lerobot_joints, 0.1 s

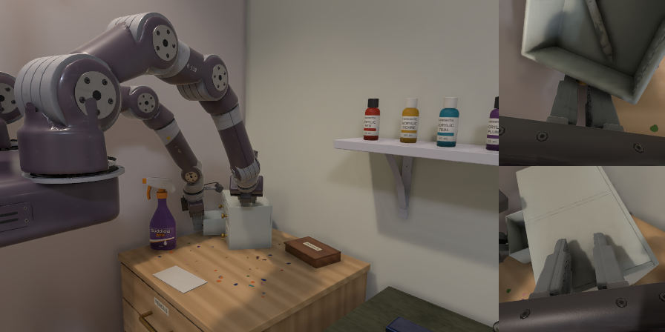R joints -11 57 35 55 -53 -29 -148, 659 14 156, 63 51 -58, 63 -78 0, 28. L joints -3 87 -6 66 135 -22 10, 621 216 32, 29 25 -92, -50 -78 -37, 15. Torso joints 828. Camera -141 -693 436, 74 65 -16, 66 -75 1
{"right_j1.pos": -11.0, "right_j2.pos": 57.0, "right_j3.pos": 35.2, "right_j4.pos": 55.4, "right_j5.pos": -52.5, "right_j6.pos": -28.9, "right_j7.pos": -148.4, "right_grip.pos": 30, "left_j1.pos": -3.2, "left_j2.pos": 87.1, "left_j3.pos": -5.7, "left_j4.pos": 66.0, "left_j5.pos": 135.1, "left_j6.pos": -21.9, "left_j7.pos": 9.8, "left_grip.pos": 16, "t1.pos": 827.7}

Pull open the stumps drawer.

{"right_j1.pos": -11.1, "right_j2.pos": 57.8, "right_j3.pos": 34.6, "right_j4.pos": 55.3, "right_j5.pos": -53.3, "right_j6.pos": -28.4, "right_j7.pos": -147.3, "right_grip.pos": 30, "left_j1.pos": -2.7, "left_j2.pos": 87.0, "left_j3.pos": -5.5, "left_j4.pos": 66.5, "left_j5.pos": 135.5, "left_j6.pos": -22.3, "left_j7.pos": 9.3, "left_grip.pos": 11, "t1.pos": 827.3}
